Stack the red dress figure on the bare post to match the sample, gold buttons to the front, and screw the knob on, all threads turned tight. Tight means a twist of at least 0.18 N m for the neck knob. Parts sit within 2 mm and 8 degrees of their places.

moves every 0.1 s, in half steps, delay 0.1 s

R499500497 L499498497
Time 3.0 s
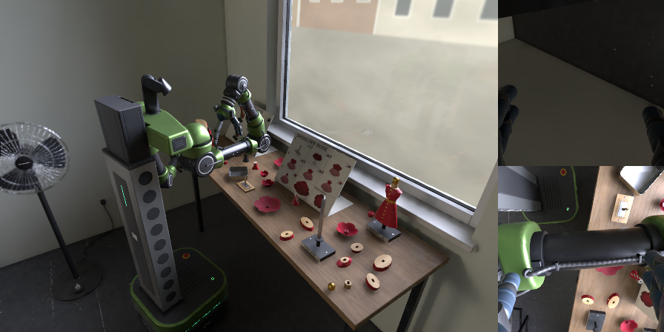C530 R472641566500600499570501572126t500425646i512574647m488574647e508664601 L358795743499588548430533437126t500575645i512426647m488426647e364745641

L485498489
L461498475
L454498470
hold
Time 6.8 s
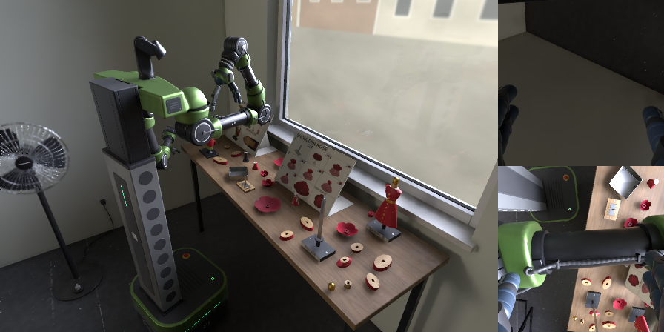C530 R472602566500600499570501572126t500425646i512574647m488574647e508625601 L351755739499588548430533437126t500575645i512426647m488426647e362708637

R500446496e500448500 L501444498e500446500
R500446496e500448500 L501444498e500446500
R500446496e500448500 L501444498e501446503
R499448497e500452500 L499446497e499446502
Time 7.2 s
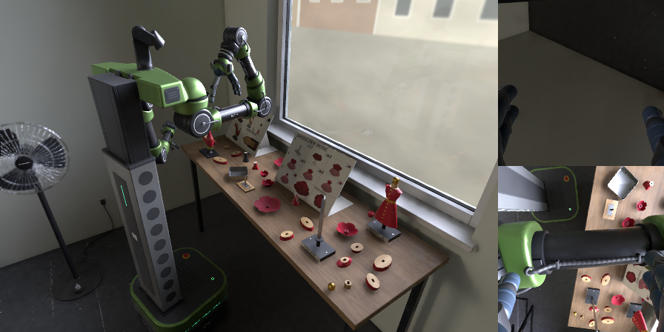C530 R472593566500600499570501572126t500425646i512574647m488574647e508616601 L351746739499588548430533437126t500575645i512426647m488426647e362699637

R499446497e500448500 L499444497e499446502
R499446497e500450500 L499446497e499446502
R499444497e500446500 L501442498e501446503
R500446496e500448500 L501444498e501446503
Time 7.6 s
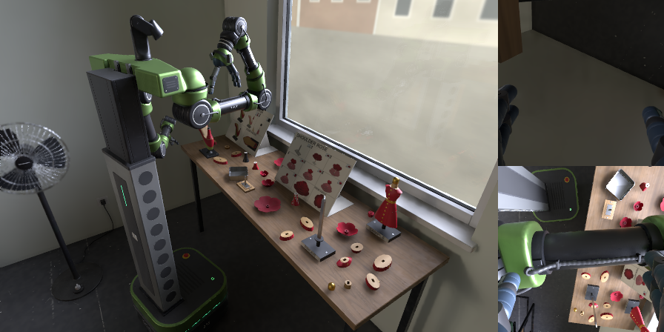C530 R472584566500600499570501572126t500425646i512574647m488574647e508607601 L351737739499588548430533437126t500575645i512426647m488426647e362690637

R500448496e500450500 L501446498e501446503
R500448496e500450500 L499446497e499446502
R499446497e500448500 L499444497e499446502
R499444497e500448500 L499444497e499446502
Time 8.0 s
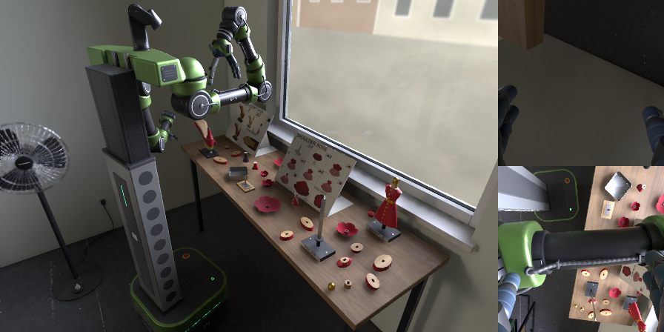C530 R472575566500600499570501572126t500425646i512574647m488574647e508598601 L351728739499588548430533437126t500575645i512426647m488426647e362681637

R499444497e500448500 L499444497e501446503
R500446496e500450500 L499446497e501446503
R500448496e500452500 L501446498e501446503
R500448496e500450500 L501446498e501446503
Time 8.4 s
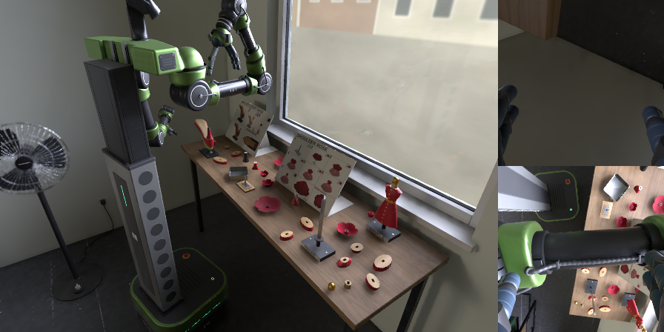C530 R472565566500600499570501572126t500425646i512574647m488574647e508588601 L351718739499588548430533437126t500575645i512426647m488426647e362672637

R499448497e500450500 L501446498e501446503
R499448497e500450500 L498446499e501446503
R499448497e500450500 L498446499e501446503
R500446496e500450500 L499446497e501446503
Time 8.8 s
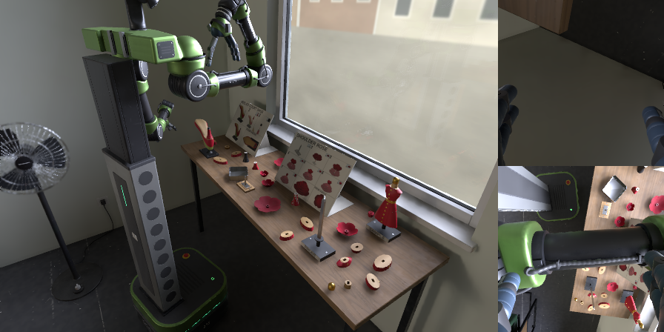C530 R472556566500600499570501572126t500425646i512574647m488574647e508580601 L351710739499588548430533437126t500575645i512426647m488426647e362663637

R500446496e500448500 L499444497e501446503
R500448496e500452500 L499446497e500446500
R500454496e500458500 L499452497e500446500
R499462497e498466499 L501460498e500450500
